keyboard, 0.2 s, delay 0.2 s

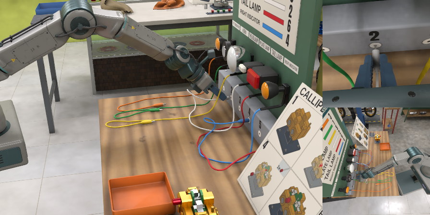R 196 591 1319, 71 70 10, 16 -1 -99, 11. Camera 639, -1 43 90, 100 3 0

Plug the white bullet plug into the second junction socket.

> d4 w1 x11
